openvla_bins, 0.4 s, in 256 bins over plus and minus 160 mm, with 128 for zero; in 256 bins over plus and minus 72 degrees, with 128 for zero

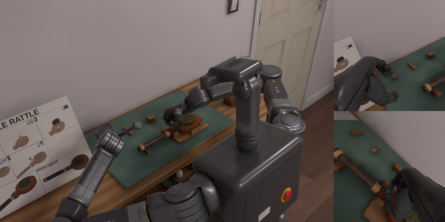R 25 71 1451, -3 81 58, -77 -39 50, 1, tips 17 36 106, 18 59 109, 6 45 62, -10 43 56, -22 42 51. L -187 109 1275, 15 46 88, 54 71 -46, 44, tips 15 -18 124, 24 -76 126, 7 -76 125, -10 -41 66, -22 -39 60. Base. Camera 950, -3 -82 -57

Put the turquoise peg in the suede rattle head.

128 127 127 128 128 128 7 125 107 143 122 151 146 128 128 128 128 128 128 128 128 128 128 128 128 128 128 128 117 128 128 128 128 128 128 128 128 128 128 128 128 128 128 128 128 128 128
